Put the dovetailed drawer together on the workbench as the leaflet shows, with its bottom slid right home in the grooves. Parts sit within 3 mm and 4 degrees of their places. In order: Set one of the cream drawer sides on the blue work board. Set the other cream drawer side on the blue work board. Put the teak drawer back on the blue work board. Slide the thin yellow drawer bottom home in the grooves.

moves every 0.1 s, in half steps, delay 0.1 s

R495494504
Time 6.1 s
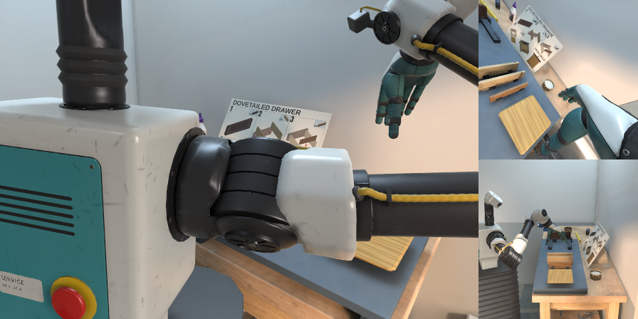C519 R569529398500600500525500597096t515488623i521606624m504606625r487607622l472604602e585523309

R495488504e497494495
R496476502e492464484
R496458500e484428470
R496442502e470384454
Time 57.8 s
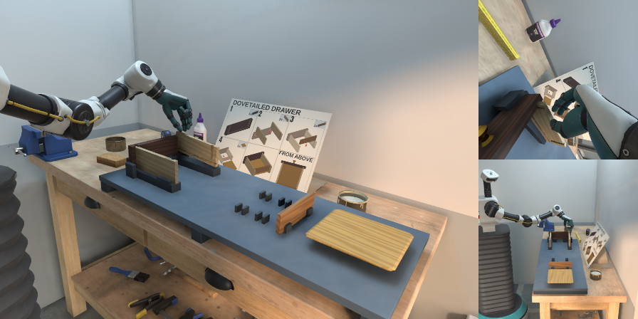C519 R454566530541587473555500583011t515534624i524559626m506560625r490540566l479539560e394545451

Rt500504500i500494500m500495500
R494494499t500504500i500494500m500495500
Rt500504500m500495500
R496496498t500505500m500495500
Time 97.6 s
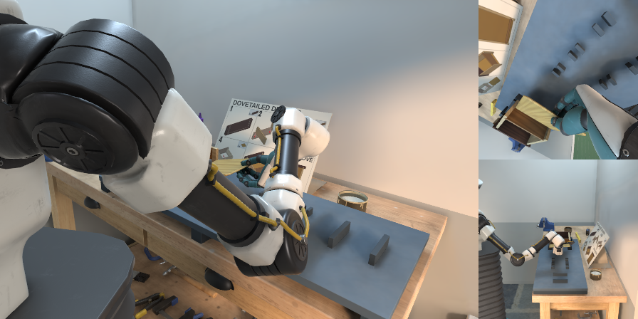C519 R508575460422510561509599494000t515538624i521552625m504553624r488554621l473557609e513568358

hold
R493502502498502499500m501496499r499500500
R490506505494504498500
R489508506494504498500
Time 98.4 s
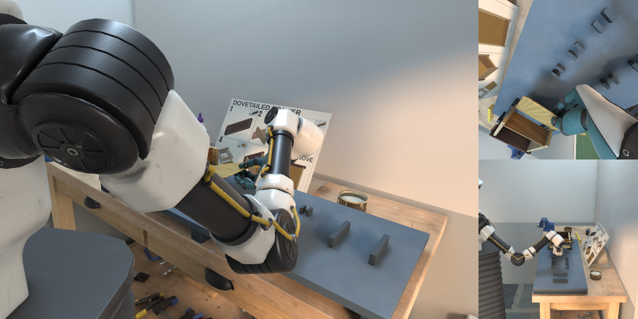C519 R506578461424515563511599490000t515538624i521552625m504553625r487554621l473557609e510569360

hold
R497496497
hold
hold
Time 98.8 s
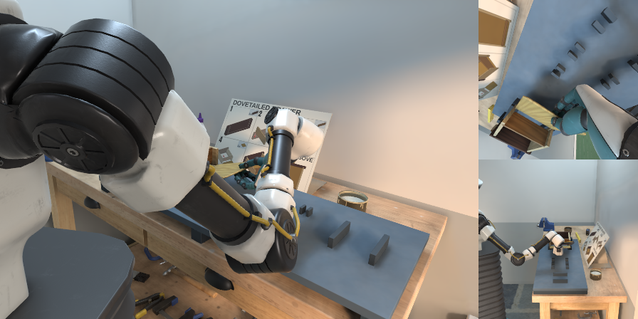C519 R506578461424515563511599490000t515538624i521552625m504553625r487554621l473557609e510568360

hold
R492498501499502502500
R489500504497502503500
R488500505
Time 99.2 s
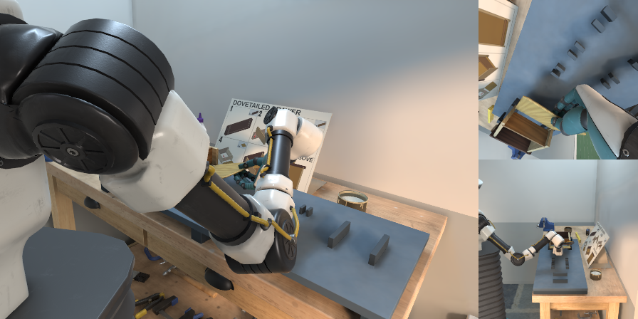C519 R506578461424515564510599490000t515538624i521552625m504553625r487554621l473557609e509569360

R489498504
R490500502
R493502502502500501500
R497510500505500507500
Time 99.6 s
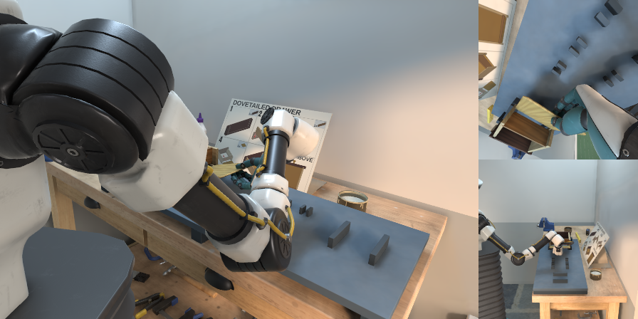C519 R504579463424514564509599489000t515538624i521552625m504553625r487554621l473557609e508569361

R498516499508500509500
R498522496
R498522496500500497500
R496520499489500488500
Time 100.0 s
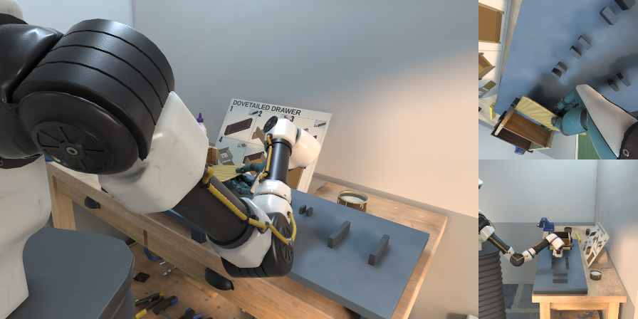C519 R504584463424510564506599492000t515538624i521552625m504553625r487554621l473557609e508570359

R494516500482500478500
R492512503477500472500
R490510505477500469500
R489508506477500472500
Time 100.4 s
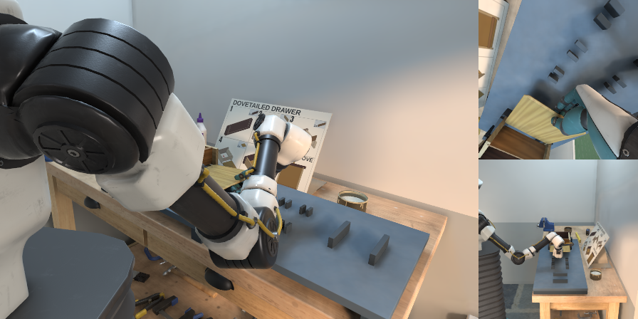C519 R504588463426528562520596480000t514538624i521553626m504554625r487555621l473557609e503570364

R489506506478500473500
R488502505480500477500
R486500507482500478500
R486500507485500484500t503520492m500494497r501496498
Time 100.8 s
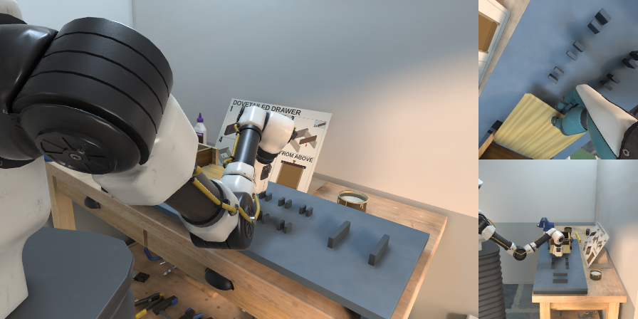C519 R502590464432548556536588468000t514539624i521553626m504555626r487557622l472559609e494567372

R489498506489502488500
hold
hold
R497498497498500499500
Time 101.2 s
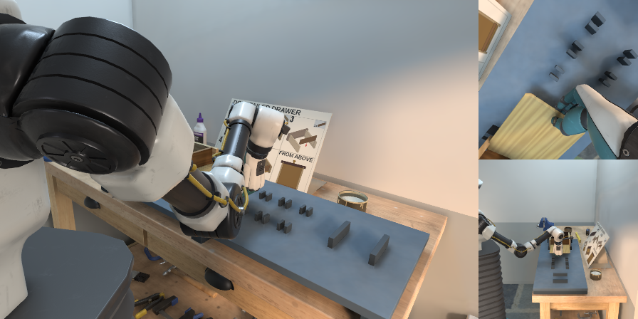C519 R501590465436555554541584463001t514539624i521554626m504555626r487557622l472559609e490564377

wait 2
R486502509498500499500
R476504521500498500500
R462502531502498501500
R457500534m501493495l501498499
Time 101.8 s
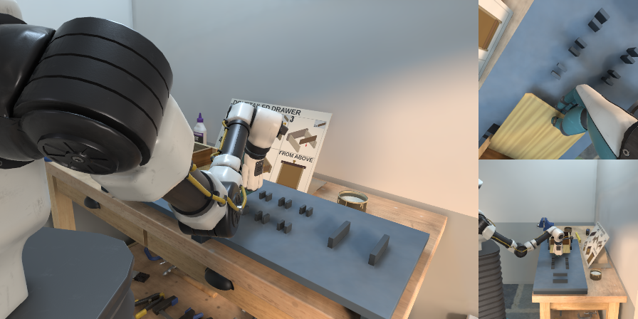C519 R499591467435554554541584464001t514539624i521554626m504555626r487557622l472559609e488564378

R450500539499500502500
R446498540
R443498543500500500500
R442498545
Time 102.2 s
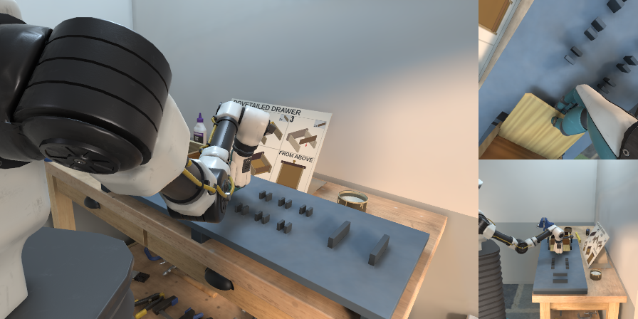C519 R490591475434552553539585465001t514539624i521554626m505555625r487557622l473559609e482559383

R442498545500500500500
R445498542t504519493m499493497l500499500
R450498536500502500500
R461500527500502500500
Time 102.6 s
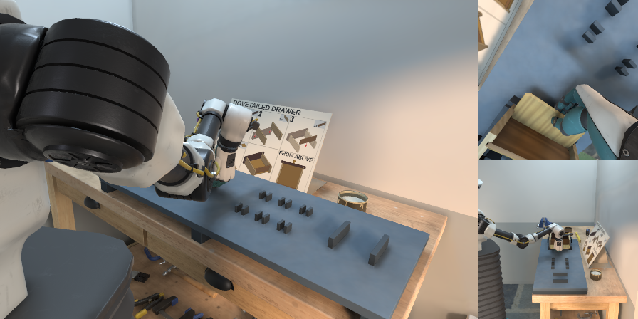C519 R479591484433551554539586466001t514539624i521554626m505555625r487557622l473559609e476551389

R475500516
R489498506
hold
hold
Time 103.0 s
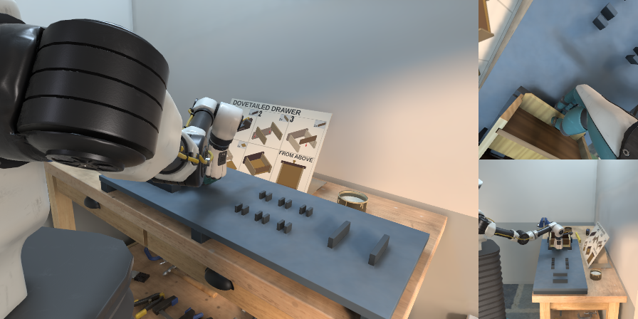C519 R474591488433551554538586467001t514538624i521554626m503555625r487557622l473559609e473547392

hold
Rt502510497i499492497m501496498r500497499
Rt501500500i500499500m500499500r500499500l500499500
Rt500498500i500502500m500502500r500502500l500502500
Rt500496500i500504500m499504500r500505500l500503500
R497498497t500497500i500505500m500505500r500505500l500505500
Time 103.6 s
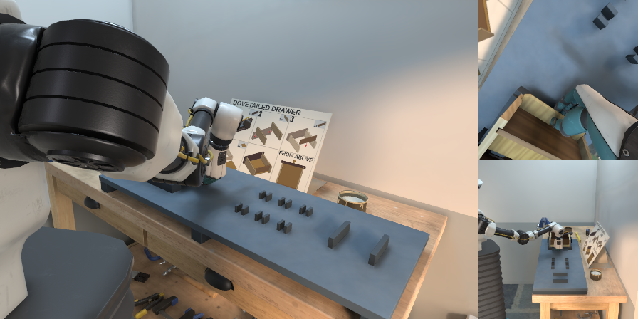C519 R474591488433551554538586466004t514536625i521555626m504555626r487558622l473559609e473547392

Ri500504500m500504500r500502500l500502500
hold
Rl500499500
R504496493t500499499
